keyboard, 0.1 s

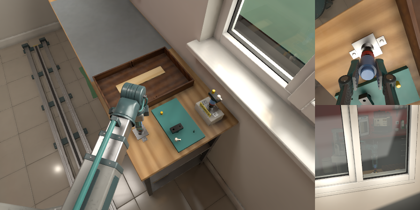R -86 784 389, 0 100 0, -9 0 100, 27. Base. Camera 1659, -1 85 53, 100 1 0

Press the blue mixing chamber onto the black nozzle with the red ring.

> f2 x26
